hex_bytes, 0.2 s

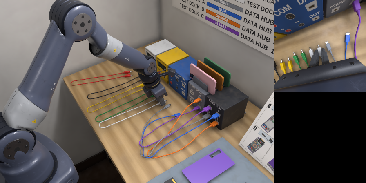R 31 756 790, 26 96 12, 43 0 -90, 11. Camera 771, -6 66 75, 100 9 0

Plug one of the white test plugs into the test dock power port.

7FB80B7FF800800801FFF
